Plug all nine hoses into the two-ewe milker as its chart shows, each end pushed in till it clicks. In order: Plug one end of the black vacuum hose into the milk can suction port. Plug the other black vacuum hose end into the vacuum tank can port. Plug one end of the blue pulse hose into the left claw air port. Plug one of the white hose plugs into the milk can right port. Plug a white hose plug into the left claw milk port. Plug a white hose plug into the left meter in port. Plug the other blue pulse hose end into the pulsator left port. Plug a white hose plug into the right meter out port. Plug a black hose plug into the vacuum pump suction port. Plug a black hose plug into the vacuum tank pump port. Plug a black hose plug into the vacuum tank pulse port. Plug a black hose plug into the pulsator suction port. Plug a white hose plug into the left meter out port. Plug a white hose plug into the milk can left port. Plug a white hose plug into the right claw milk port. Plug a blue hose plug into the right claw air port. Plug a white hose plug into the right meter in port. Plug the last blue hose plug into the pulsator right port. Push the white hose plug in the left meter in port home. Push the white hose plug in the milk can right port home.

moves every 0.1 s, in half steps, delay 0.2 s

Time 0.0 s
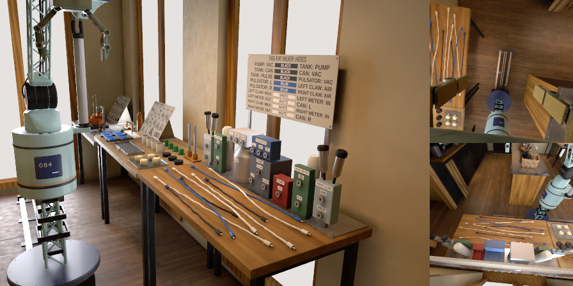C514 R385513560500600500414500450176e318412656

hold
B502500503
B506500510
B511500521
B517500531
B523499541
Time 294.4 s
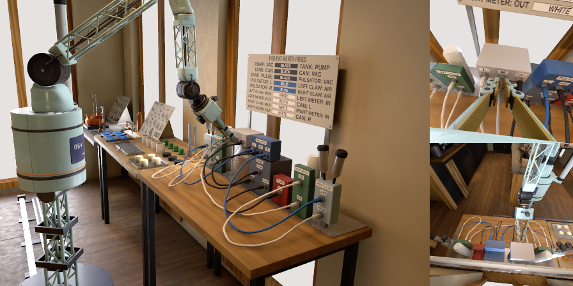C514 R523604686559573535551500414014e452426656

R509496507
R518496509
R522498513
hold
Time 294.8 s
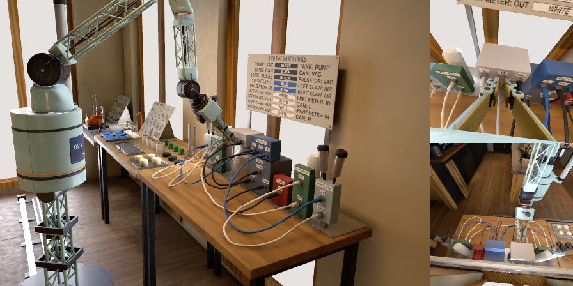C514 R524604687559572535551501414014e453427656

hold
R511498506
R502498502
R500498500
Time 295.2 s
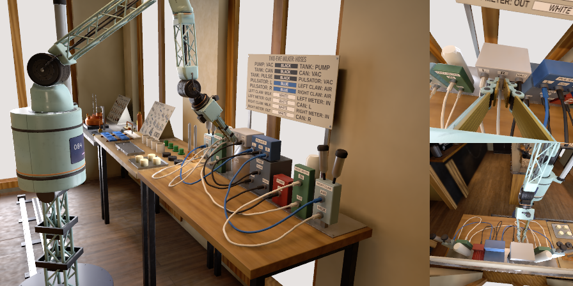C514 R524604687560572535550500414013e453427656

R498498500
hold
hold
R498498500500500500514
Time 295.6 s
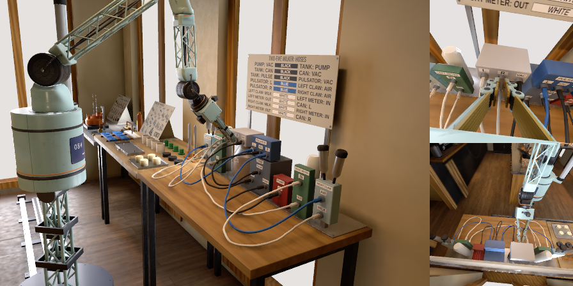C514 R523604687561571536550500414013e453428656

hold
hold
hold
R500500500
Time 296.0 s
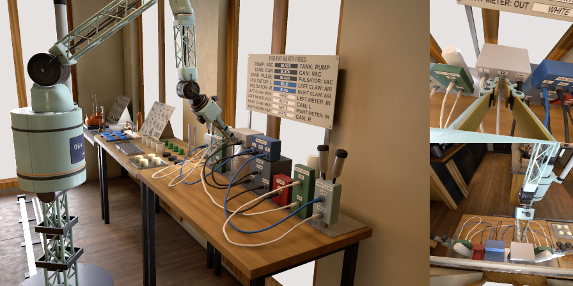C514 R523604687561571535550500414025e453427656

hold
R491494495
R474484486
R458468474500502500540
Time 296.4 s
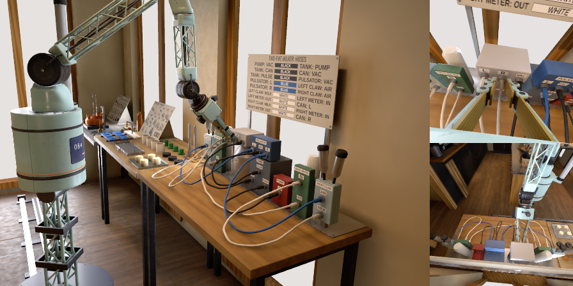C514 R523604686561571535550500414028e453427655

R450450467499504504540
R452436467497506509540
R461422472494510513540
R470416474491512518540
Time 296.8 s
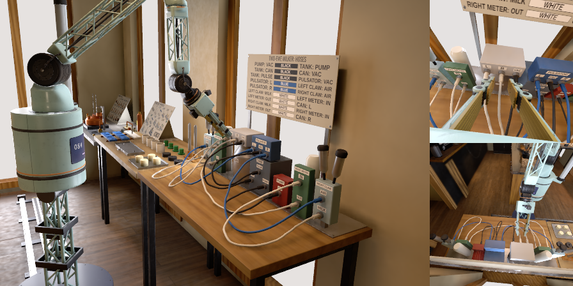C514 R513593680560573533548500412055e443415652

R472414476491512520532
R474418476491512518500
R479432481492510515500
R484446486496508511500
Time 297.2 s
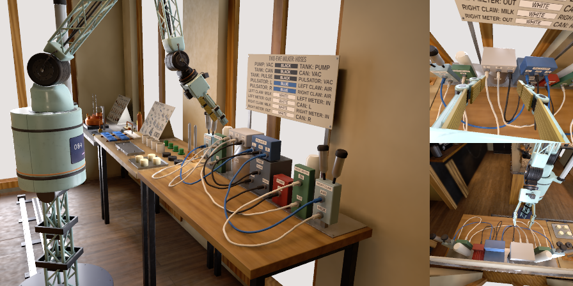C514 R506575674554581524540500408100e422395653

R490462489497504507500
R495478493497502505500
R500492498
hold
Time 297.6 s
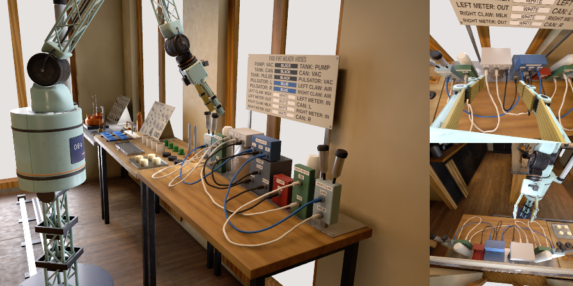C514 R503566672550584520536500407100e411388653

hold
hold
hold
hold
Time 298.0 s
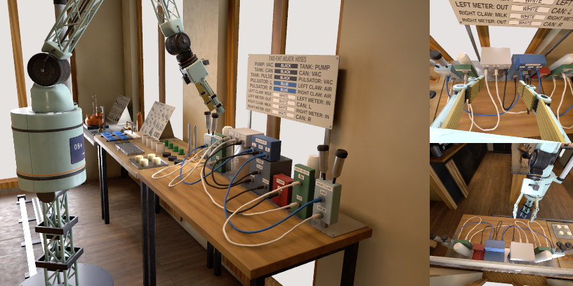C514 R503566672550584519536500407100e411388653

hold
hold
hold
hold
